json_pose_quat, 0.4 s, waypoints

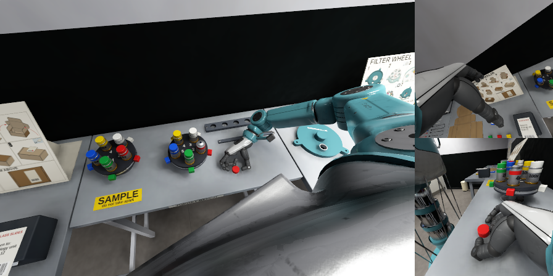R 276 -271 1, -61 35 -71, 49 87 1, 27, tips 16 17 107, 16 76 108, 6 44 73. L 446 351 528, 0 0 -100, -100 0 0, 96, tips 15 12 123, 21 -106 124, 4 -106 125. Base. Head -31 54. Camera 104 -38 591, 51 -31 -81, -52 -85 0
{"right": {"position": [0.276, -0.271, 0.001], "rotation": [0.364, -0.232, -0.896, -0.099], "gripper": 0.027, "thumb": [0.016, 0.017, 0.107], "index": [0.016, 0.076, 0.108], "middle": [0.006, 0.044, 0.073]}, "left": {"position": [0.446, 0.351, 0.528], "rotation": [0.001, 0.707, -0.707, 0.000], "gripper": 0.096, "thumb": [0.015, 0.012, 0.123], "index": [0.021, -0.106, 0.124], "middle": [0.004, -0.106, 0.125]}, "base": [0.000, 0.000, 0.000], "head": [-0.546, 0.939]}

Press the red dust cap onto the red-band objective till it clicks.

{"right": {"position": [0.277, -0.273, 0.022], "rotation": [0.288, -0.241, -0.924, -0.076], "thumb": [0.016, 0.018, 0.107], "index": [0.015, 0.076, 0.108], "middle": [0.006, 0.044, 0.074]}, "left": {"position": [0.446, 0.351, 0.529]}, "head": [-0.543, 0.938]}
